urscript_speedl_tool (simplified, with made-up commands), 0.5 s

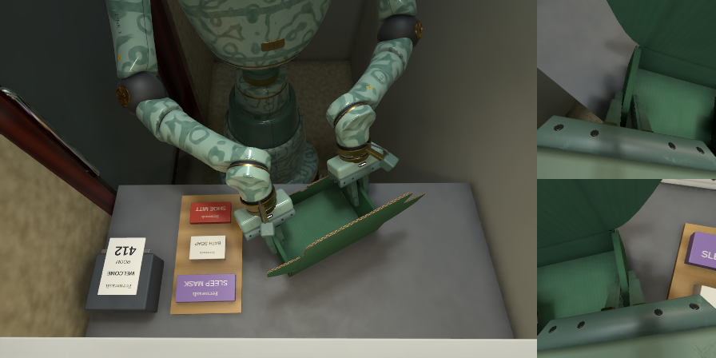R 0 708 183, 23 87 -44, -89 0 -46, 9. L 190 701 290, 22 86 -45, -88 -2 -47, 16. Base. Camera 1597, -2 90 44, 100 2 0

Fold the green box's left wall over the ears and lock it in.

right: speedl(in_tool([0.000, 0.000, 0.000, 0.00, 0.00, 0.00]), a=5)
right: rq_move(255)
left: speedl(in_tool([0.002, 0.000, -0.003, 0.00, 0.01, 0.01]), a=5)
left: rq_move(244)
set_base([0.000, 0.000, 0.000])
